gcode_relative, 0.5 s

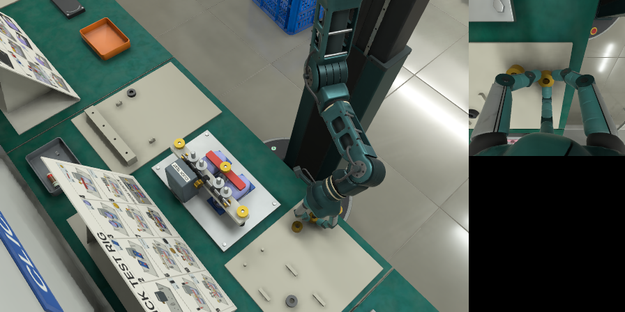R 270 244 18, 0 0 -100, -87 50 0, 21, tips 0 -20 152, 16 9 152, -16 9 152. Base. Camera 732 405 1051, -35 -37 -86, -76 65 3

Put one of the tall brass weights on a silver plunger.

G91 G1 X0.0 Y0.2 Z20.8 A0.0 B0.0 C0.0 S6.3
